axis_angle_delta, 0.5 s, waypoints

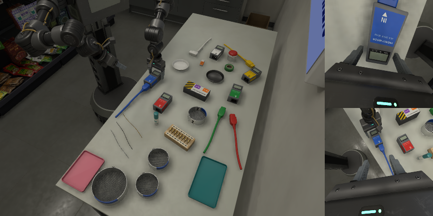R 571 -227 260, 5 62 -78, 100 -2 5, 58. L 563 24 35, -1 0 -100, -98 -19 1, 86. Base. Camera 1329 -644 944, -46 43 -78, 69 73 0

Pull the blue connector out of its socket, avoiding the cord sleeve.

right position: 0.0 0.0 0.0
left position: 0.0 0.0 -1.3; rotation: -0.11 -0.99 -0.01 0.9; gripper: 4.6
base: 0.0 0.0 0.0
